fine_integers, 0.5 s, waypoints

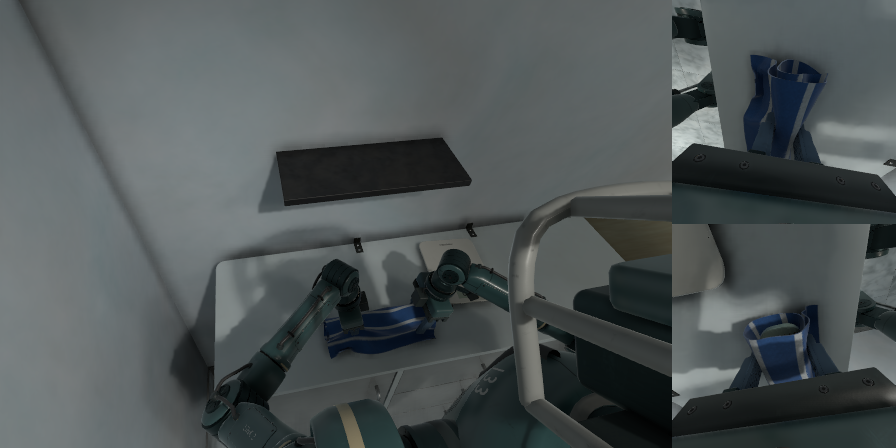R 426 -71 30, 0 20 -98, -100 2 0, 55. L 431 95 44, -1 -20 -98, 100 -2 -1, 24. Base. Camera 18 263 864, 66 -18 -73, -21 -98 4
42608,-7132,2967,-20982,21370,2146,5495,43116,9530,4429,21376,20999,-2230,2413,0,0,0

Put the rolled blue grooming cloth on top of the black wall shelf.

43451,-7121,8583,-20929,21018,1682,5233,43885,9538,10045,21153,20769,-1672,2164,-6,-12,-3
